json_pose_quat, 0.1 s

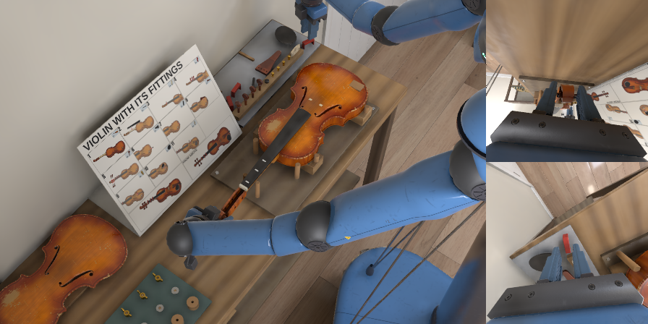R 469 -593 910, 0 1 -100, -71 71 1, 24. L 579 89 907, -16 -70 -70, 94 -32 10, 39. Base. Camera 309 904 2378, 14 -55 -82, -98 -22 -2
{"right": {"position": [0.469, -0.593, 0.910], "rotation": [0.000, -0.383, 0.924, 0.004], "gripper": 0.024}, "left": {"position": [0.579, 0.089, 0.907], "rotation": [0.262, 0.760, 0.520, -0.287], "gripper": 0.039}, "base": [0.000, 0.000, 0.000]}

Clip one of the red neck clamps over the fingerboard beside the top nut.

{"right": {"position": [0.470, -0.593, 0.890], "rotation": [-0.001, -0.379, 0.925, 0.000]}, "left": {"rotation": [0.262, 0.760, 0.520, -0.288], "gripper": 0.001}}
